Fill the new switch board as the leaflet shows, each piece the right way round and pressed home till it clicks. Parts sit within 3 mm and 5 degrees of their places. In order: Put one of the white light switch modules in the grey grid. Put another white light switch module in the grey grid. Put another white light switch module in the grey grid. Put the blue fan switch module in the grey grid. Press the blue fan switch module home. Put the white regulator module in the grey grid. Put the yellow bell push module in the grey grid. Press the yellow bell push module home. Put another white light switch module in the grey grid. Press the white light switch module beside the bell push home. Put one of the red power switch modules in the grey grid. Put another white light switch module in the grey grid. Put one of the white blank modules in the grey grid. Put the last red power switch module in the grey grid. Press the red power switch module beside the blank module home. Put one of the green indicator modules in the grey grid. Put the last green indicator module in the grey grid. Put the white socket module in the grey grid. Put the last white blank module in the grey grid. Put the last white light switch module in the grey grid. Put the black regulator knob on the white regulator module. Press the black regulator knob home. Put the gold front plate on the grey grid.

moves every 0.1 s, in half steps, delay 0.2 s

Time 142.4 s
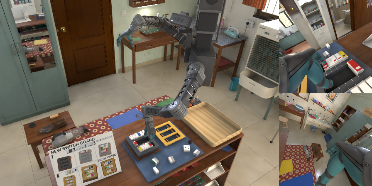C536 R470686664499600500401499517096t515488623i521606624m504606625r487607622e551665727 L516826547485598488453503588039t515490624i515416626m506456574r490460566e559730520

Li500499500
hold
L501496497
L501480488503498496500
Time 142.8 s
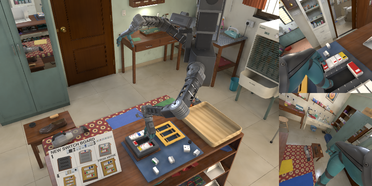C536 R470685664499600500401499517096t515488623i521606624m504606625r487607622e551665727 L515824547483598491451500587038t515490624i515417626m506456574r490460566e560729519

L505466473506496490500
L509472436516494473500
L515490400527490454500
L516512384535488444500
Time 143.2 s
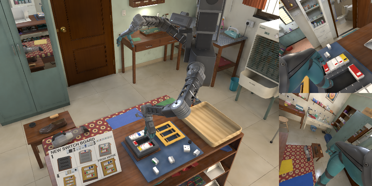C536 R470685664499600500401499517096t515488623i521606624m504606625r487607622e551665727 L516821544486599492450500587039t515490624i515416626m506456574r490460566e562726518

L517530390540486444500
L516542408536488450500e464524522
L513546421531490459500
L510546431527494467500
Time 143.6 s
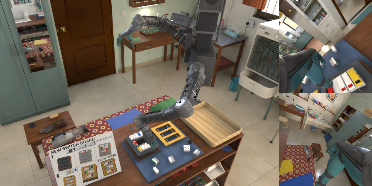C536 R470685664499600500401499517096t515488623i521606624m504606625r487607622e551665727 L521822523523596516442500582039t515490624i515416626m506456574r490460566e565723516

L510546447519494475500
L508538465512496483500
L504520485
hold
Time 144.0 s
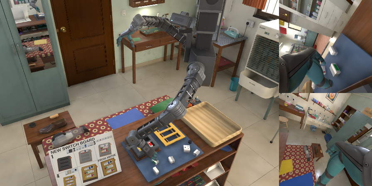C536 R470685664499600500401499517096t515488623i521606624m504606625r487607622e551665727 L524832509546580538436500577039t515490624i515416626m506456574r490460566e553735526

L501500497
hold
hold
hold
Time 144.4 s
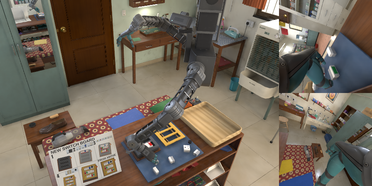C536 R470685664499600500401499517096t515488623i521606624m504606625r487607622e551665727 L525834508547579539436500577039t515490624i515416626m506456574r490460566e553736526

hold
L502526499500498500500
L506548499500496500500
L505546502
L503530501
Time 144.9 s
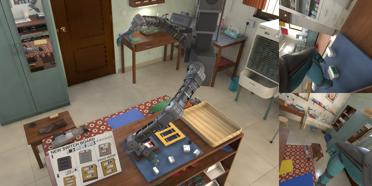C536 R470685663499600500401499517096t515488623i521606624m504606625r487607622e551665727 L525835507547579539436500577039t515490624i515416626m506456574r490460566e552737527

L499514498498500501500
hold
hold
hold
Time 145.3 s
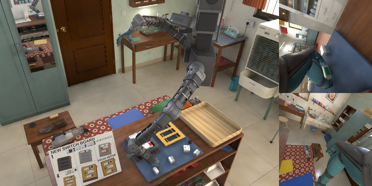C536 R470685664499600500401499517096t515488623i521606624m504606625r487607622e551665727 L525842508546579539435500576039t515490624i515416626m506456574r490460566e550743532

hold
Lt500495500i500504500
Lt500488500i500510500
Li500511500
Lt500490500i500512500
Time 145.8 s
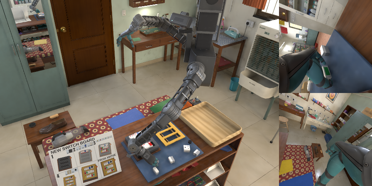C536 R470685664499600500401499517096t515488623i521606624m504606625r487607622e551665727 L525842508546579539435500576035t515487624i515419626m506456574r490460566e550743532

Lt500499500i500504499
Lt500492498i501511497m500500498r500499499
Lt501483496i502518495m500500497r500500497
Lt501479495i502519495m500500497
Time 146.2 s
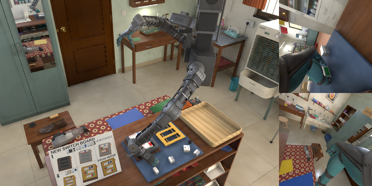C536 R470685664499600500401499517096t515488623i521606624m504606625r487607622e551665727 L525842508546579539435500576026t515482625i515426625m506456574r490460565e550743532

L500496500t501478495i502520495m500500497r500500497
L501474502496500502500t502479495m500500497r500500497
L499448503493502508500m500500497
L501438506484502518500m500500497r500500497
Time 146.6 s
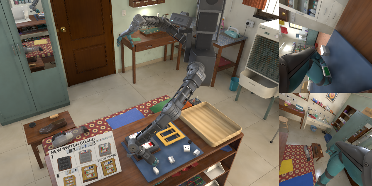C536 R470685664499600500401499517096t515488623i521606624m504606625r487607622e551665727 L525842508546580539435501576025t515481624i515427625m506456570r490460562e550743532

L502442514478504528500
L504446522473504533500t501480496m500500497r500499497
L506446531470504539500
L507446539464506546500m500500497
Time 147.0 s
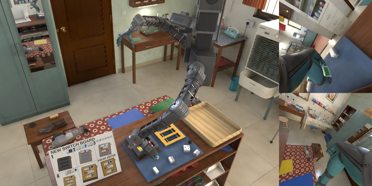C536 R470685664499600500401499517096t515488623i521606624m504606625r487607622e551665727 L525829510531592524437501578025t516481624i514427625m506456566r490459558e563726517

L510450549460506552500t501479495m500499498r500499499
L509458560458508557500
L510468568458508560500
L511480574457508563500r500499499
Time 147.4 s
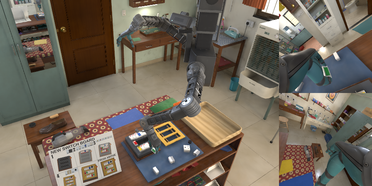C536 R470685664499600500401499517096t515488623i521606624m504606625r487607622e551665727 L525818518494600495442501581025t515481624i514427625m506455563r490458556e576716511

L510494577457506564500
L507508581459506564500
L505520577465506556500
L504528565474504543500e435576544
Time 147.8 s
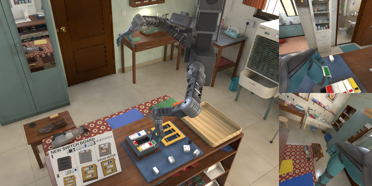C536 R470685664499600500401499517096t515488623i521606624m504606625r487607622e551665727 L525815533450581468446501584025t515481624i514427625m506455563r490457556e571723513

L502524541483502530500e443552543
L498510519490502516500
hold
hold
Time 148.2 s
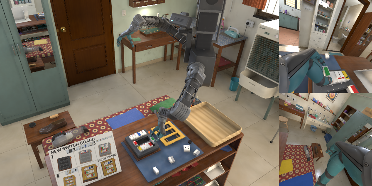C536 R470685664499600500401499517096t515488623i521606624m504606625r487607622e551665727 L525819543432562460449500586025t515481624i514427625m506455563r490457555e562733520

hold
Lt500479495
hold
hold
L501504497504506500500e493484499
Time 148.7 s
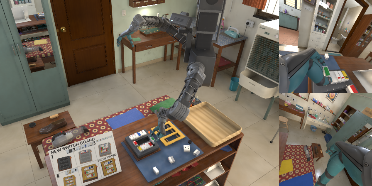C536 R470685664499600500401499517096t515488623i521606624m504606625r487607622e551665727 L525819543432561460449500586025t515481624i514427625m506455563r490457555e561734521

L502508495508510503500e482470500
L502512495512508506500e483474501
L503518496512502506500e487484502
L503520496509500505500e493496503
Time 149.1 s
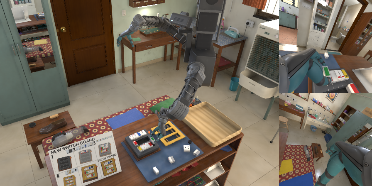C536 R470685664499600500401499517096t515488623i521606624m504606625r487607622e551665727 L525820542429562465453496588025t514481624i514427625m506455563r490457555e558730521

R500500500 L498520496e493500503
L500516496503500501500e494502505
L502512495
L499508498494500496500
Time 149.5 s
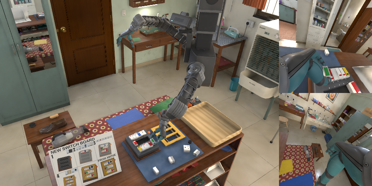C536 R470685664499600500401499517096t515488623i521606624m504606625r487607622e551665727 L525824542428561469454490588025t514481624i514427625m506455563r490457555e556730522

L499508503488500493500
L498512505487500491500
L498512505489500492500
L500508504
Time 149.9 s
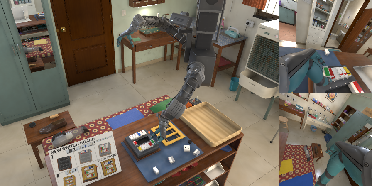C536 R470685664499600500401499517096t515488623i521606624m504606625r487607622e551665727 L525826541429562466453494588025t514482624i514427625m506455563r490457555e554731524

hold
L501504502
L501502502499502498500
L501502502
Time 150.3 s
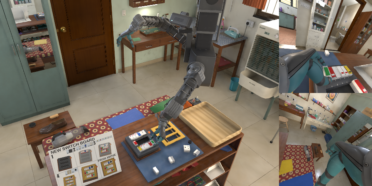C536 R470686664499600500401499517096t515488623i521606624m504606625r487607622e551665727 L525827542431562463453500588025t515481624i515427625m506455563r490457555e552733526

L501502502500500500500
hold
hold
L501508502t500475494i504523494
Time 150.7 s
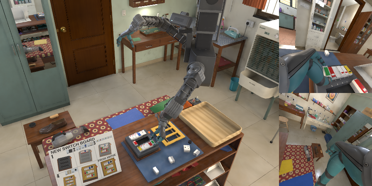C536 R470685664499600500401499517096t515488623i521606624m504606625r487607622e551665727 L525827542431562463454501589025t515481624i515427625m506455563r490457555e552734526

L501516502499500498500t501469491i505529491
L502520504t500468490i504530490
L503522501499502498500t500468490
L503522501499502498500
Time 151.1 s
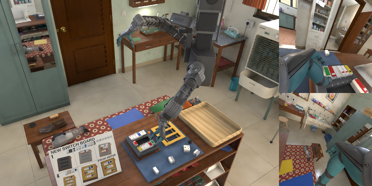C536 R470685664499600500401499517096t515488623i521606624m504606625r487607622e551665727 L525828542431562463453501588025t517481624i517427625m506455563r490457555e551735527

L504520503
L504518503501500497500t500469491i504531490
L504516503
L501508502504500498500
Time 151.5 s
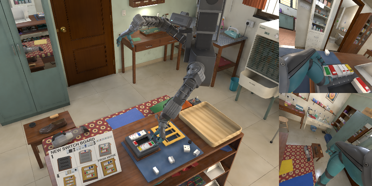C536 R470685663499600500401499517096t515488623i521606624m504606625r487607622e551665727 L525830542431561462454503589024t518481624i515427625m506455563r490457555e550736528

L500502500506498499500
L500502500
hold
hold
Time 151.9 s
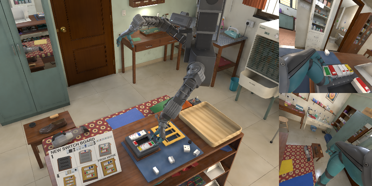C536 R470686664499600500401499517096t515488623i521606624m504606625r487607622e551665727 L525830542431562463454502589024t517481624i514427625m506455563r490457555e551736528

L501502502t501476494i504524493
Lt500492499i501508499
Lt500501500i500499500
L500498500t500503500i500497500
L500484500t500505500i500495500
L500466500t499510500i500490500m500501505r500502505
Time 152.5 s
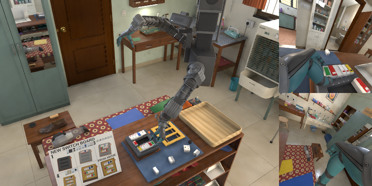C536 R470685664499600500401499517096t515488623i521606624m504606625r487607622e551665727 L525829542431562463453501588026t517482624i514426625m506455563r490457555e551735527

L500448500t499507500i500492500m500502507r500503506
L500440500i501496500m500502507r500502507
L500448500t499500500m500500506r500500505
L499462498r500500504
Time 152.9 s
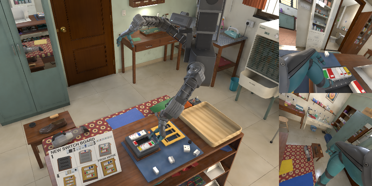C536 R470685664499600500401499517096t515488623i521606624m504606625r487607622e551665727 L525823542431563463453501588039t516491624i514417625m506457567r490459560e554731524

L500480500m500499503
hold
Lr500500501
L498500501
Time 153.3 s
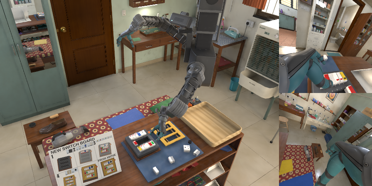C536 R470685664499600500401499517096t515488623i521606624m504606625r487607622e551665727 L525815542432563463453501588039t515491624i515416625m506457573r490460565e557727520

hold
hold
B500500504
B500500516
B500500532
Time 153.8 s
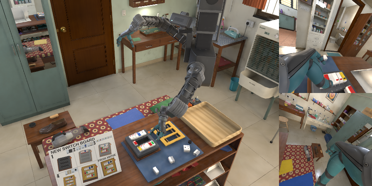C536 R470685664499600500401499517096t515488623i521606624m504606625r487607622e551665727 L525814542431563463453501588039t515491624i515416625m506456574r490460566e557727520

B500500547
B500500559
B500500567
B500500570
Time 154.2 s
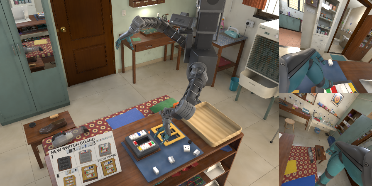C536 R469685644499600500400499504096t515488623i521606624m504606625r487607622e541665718 L540814531437563454442501581039t515491624i515416625m506456574r490460566e574727514

B500500568
B500500561
B500500550
B500500535
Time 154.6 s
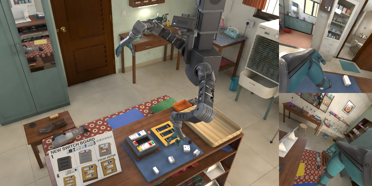C536 R473686615500600500401500484096t515488623i521606624m504606625r487607622e529665701 L565814518447563443427501568039t515491624i515416625m506456574r490460566e602727508

B500500518
hold
hold
hold
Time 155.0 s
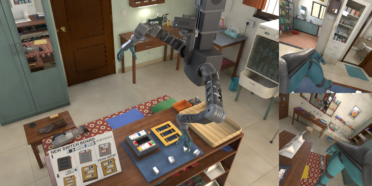C536 R476685606499600500403499477096t515488623i521606624m504606625r487607622e526665695 L574814515451563439422501563039t515491624i515416625m506456574r490460566e611727507

hold
L500498500500498500500
L504486503504492498500
L505476506507480497500
L511480510514458491500
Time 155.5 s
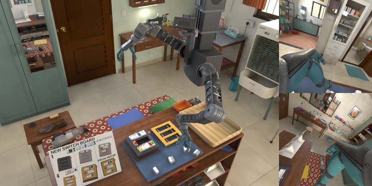C536 R476685606499600500403499478096t515488623i521606624m504606625r487607622e526665695 L573814515451563439422501563039t515491624i515416625m506456574r490460566e611727507

L516494515520438491500
L515502517524428491500
L516504515528424493500
L514506511530424497500
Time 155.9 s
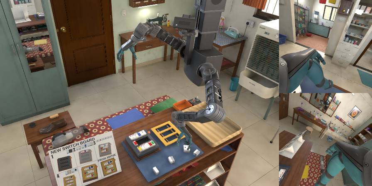C536 R476685606499600500403499477096t515488623i521606624m504606625r487607622e526665695 L576811517472570434408500539039t515491624i515416625m506456574r490460566e611726507

L515506508529424502500
L514506507529424506500
L513506505528424509500
L515508504526424512500
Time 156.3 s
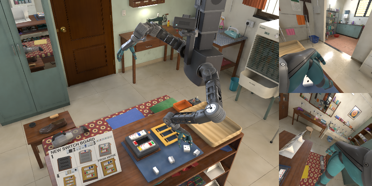C536 R476685606499600500403499477096t515488623i521606624m504606625r487607622e526665695 L582813520512584447402500478039t515491624i515416625m506456574r490460566e614724506

L517508503525424515500
L517508503523424520500
L517510503519426522500
L519510502516426524500
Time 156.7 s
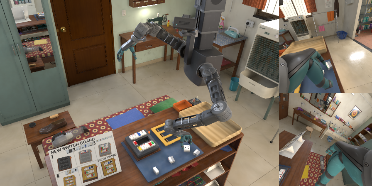C536 R476685606499600499403499477096t515488623i521606624m504606625r487607622e526665695 L585814522525592471424500435039t515491624i515416625m506456574r490460566e621721505

L521510501513424527500
L521510503507424530500
L522512505505424529500e586460519
L523512507500426529500e585464526
